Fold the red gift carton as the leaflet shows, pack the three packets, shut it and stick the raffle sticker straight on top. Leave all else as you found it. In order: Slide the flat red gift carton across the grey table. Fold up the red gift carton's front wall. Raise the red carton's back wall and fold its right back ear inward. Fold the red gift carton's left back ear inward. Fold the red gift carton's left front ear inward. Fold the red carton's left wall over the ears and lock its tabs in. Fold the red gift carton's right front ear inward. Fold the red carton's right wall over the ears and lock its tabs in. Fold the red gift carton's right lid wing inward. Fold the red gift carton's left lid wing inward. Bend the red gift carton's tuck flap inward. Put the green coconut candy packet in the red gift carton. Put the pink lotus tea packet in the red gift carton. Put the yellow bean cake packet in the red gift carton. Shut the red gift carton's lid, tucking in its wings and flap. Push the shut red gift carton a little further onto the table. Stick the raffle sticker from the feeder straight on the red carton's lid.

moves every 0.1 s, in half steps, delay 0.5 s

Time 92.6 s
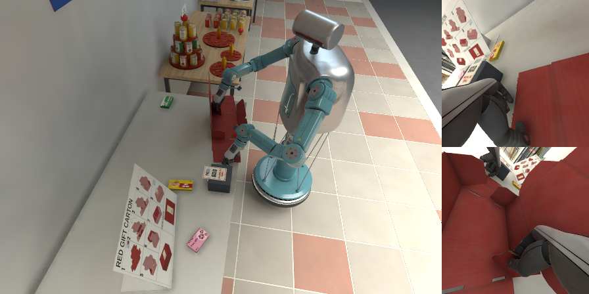C549 R502770568494599509439503421000t515540623i517551624m506545563e567728636 L523784474512599512573483567028t516483606i516424607m506456574e588722434

L498464510i500503500
L497452514
L498442527i501505499e480484500
L499434539503504503500
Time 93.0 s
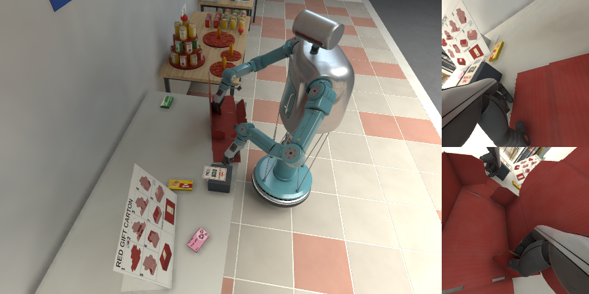C549 R502770568494599509439503421000t515540623i517551624m506545563e567728636 L523783475513599511572483567029t516483606i516421608m506456574e587722435

L499432550507508506500i501506498
L499436555509512507500i501506498
L500446556512516508500
L502456556512516508500i501504499
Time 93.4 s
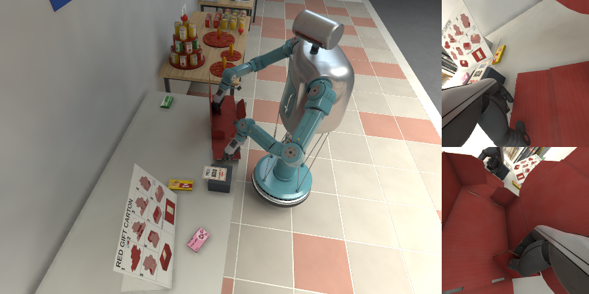C549 R502770569494599509439503421000t515540623i517551624m506545563e567728636 L523774477513599512572483567029t516483606i516421609m506456574e585720434

L501470549512514508500
L500478530509514507500i500499500
L504484479509520505500i499497501
L512488430508528503500
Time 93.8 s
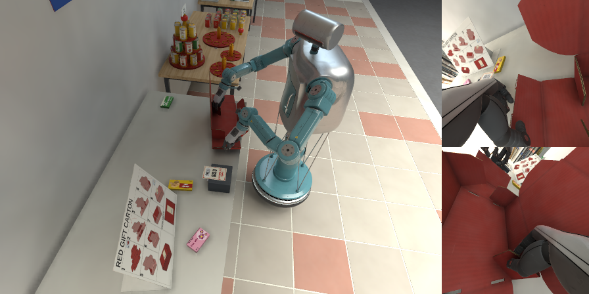C549 R502770569494599509439503421000t515540623i517551624m506545563e567728636 L523760489508598517579483560027t516483606i516426607m506456574e581719436

L527506413507532506500i499498501
L538526426508534510500i500499500
L546538438512536512500
L547540446512536512500
